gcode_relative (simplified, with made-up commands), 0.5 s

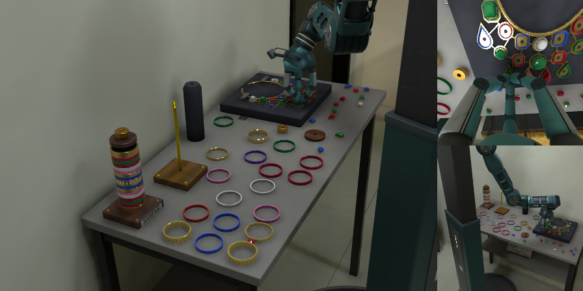R 423 -167 58, 1 -1 -100, -20 -98 1, 1, tips 0 -7 152, 7 4 153, -9 5 152. Base. Camera -603 914 739, 69 -52 -49, -62 -78 -5

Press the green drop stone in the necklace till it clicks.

G91 G1 X4.3 Y-1.5 Z20.8 A0.0 B0.0 C0.0 S0.0
